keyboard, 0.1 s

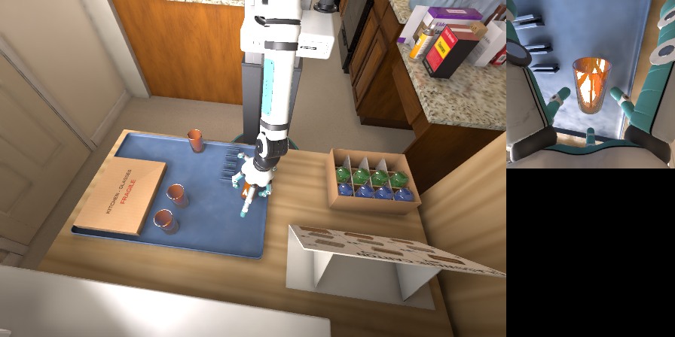R 4 714 410, -22 97 5, 37 13 -92, 158, tips 0 -118 127, 111 -36 129, 27 36 149, -69 95 129, -44 -14 150. Base. Camera 1552, 1 83 56, 100 -2 0

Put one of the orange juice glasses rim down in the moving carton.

> a2 f1 s8 e1
